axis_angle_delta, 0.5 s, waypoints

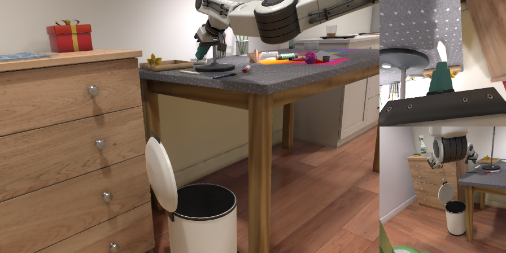R 856 471 824, 63 32 -71, -46 89 0, 0. Camera -389 649 919, 95 -10 -28, -12 -99 -5

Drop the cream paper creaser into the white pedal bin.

position: 2.7 1.5 -2.1; rotation: -0.07 0.09 -0.99 0.7; gripper: 4.0
